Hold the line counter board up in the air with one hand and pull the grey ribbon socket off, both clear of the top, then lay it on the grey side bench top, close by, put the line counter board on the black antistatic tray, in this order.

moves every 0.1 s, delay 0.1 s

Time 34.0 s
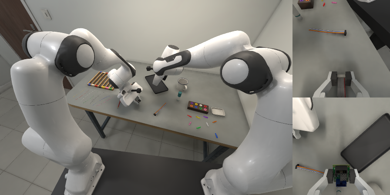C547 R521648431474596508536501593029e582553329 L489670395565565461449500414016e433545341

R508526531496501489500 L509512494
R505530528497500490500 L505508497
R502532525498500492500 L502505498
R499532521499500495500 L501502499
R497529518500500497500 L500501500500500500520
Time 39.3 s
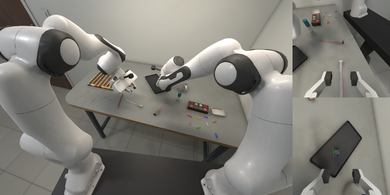C547 R529648444475581554542459581044e581554329 L479644401569558457447500415036e425539332

done
